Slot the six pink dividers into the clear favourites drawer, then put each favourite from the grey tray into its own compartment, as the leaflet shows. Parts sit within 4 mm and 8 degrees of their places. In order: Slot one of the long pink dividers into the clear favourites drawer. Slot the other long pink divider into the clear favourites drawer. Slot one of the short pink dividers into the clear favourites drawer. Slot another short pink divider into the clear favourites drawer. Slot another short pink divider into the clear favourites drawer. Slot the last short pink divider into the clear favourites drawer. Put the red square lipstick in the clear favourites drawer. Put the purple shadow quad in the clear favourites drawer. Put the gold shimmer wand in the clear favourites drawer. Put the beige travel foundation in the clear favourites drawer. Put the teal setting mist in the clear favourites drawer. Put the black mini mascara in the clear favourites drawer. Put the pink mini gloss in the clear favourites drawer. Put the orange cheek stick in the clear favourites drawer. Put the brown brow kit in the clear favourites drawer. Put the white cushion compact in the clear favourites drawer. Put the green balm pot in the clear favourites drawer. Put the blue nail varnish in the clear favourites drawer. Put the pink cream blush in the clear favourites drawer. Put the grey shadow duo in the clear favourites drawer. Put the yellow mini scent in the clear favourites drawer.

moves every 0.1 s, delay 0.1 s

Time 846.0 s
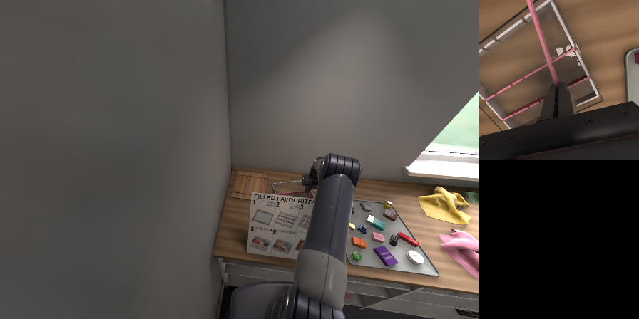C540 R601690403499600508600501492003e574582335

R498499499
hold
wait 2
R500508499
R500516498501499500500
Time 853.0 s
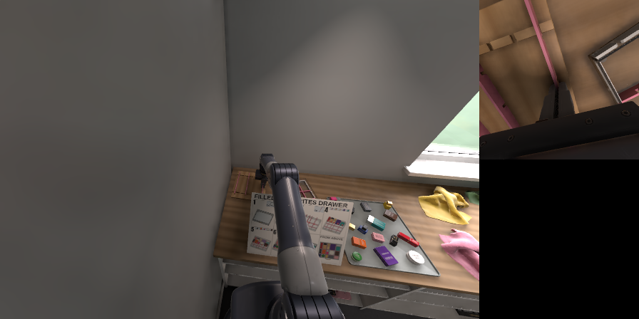C540 R538703422500600500599500483003e540602348

R500477499
R502467499501503500500
R505465498500507500500
R512473496499518500500
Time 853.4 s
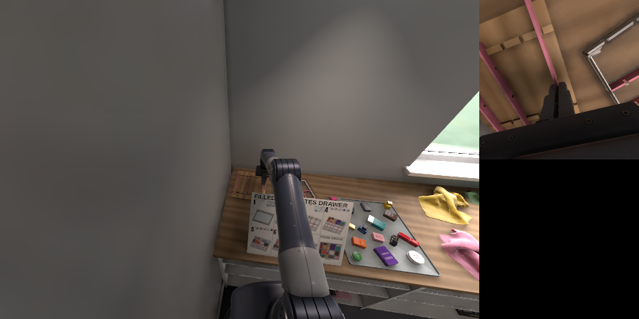C540 R539692422500600501598500480003e540595347

R518484495499529500500
R521493495500534500500
R522498496500535500500
R522499495500536500500
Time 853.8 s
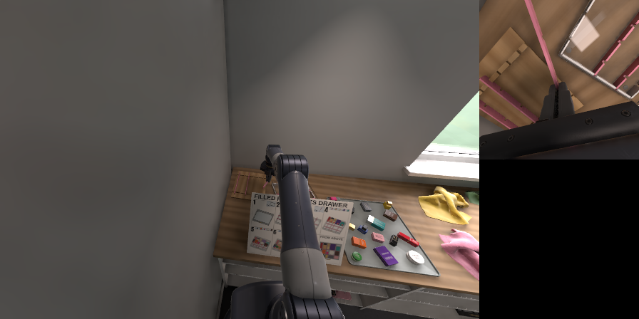C540 R546687420501600500580500440003e543589345

R522499495500536500500
R522499495500535500500
R522500495500536500500
R522500495500536500500
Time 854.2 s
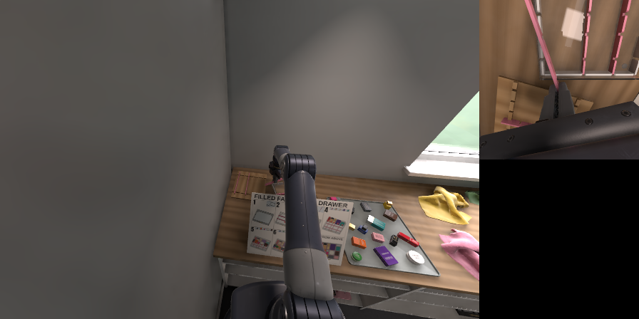C540 R556687419500600500537500407003e549588344

R522500495500536500500
R522500495500535500500
R522499495500536500500
R522499495500536500500
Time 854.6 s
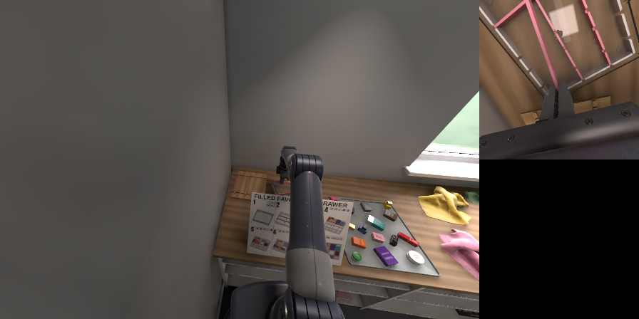C540 R567687417500600500475500403003e555588343

R521499495500536499500
R522500495500536499500
R522500495500535500500
R521500495500534500500
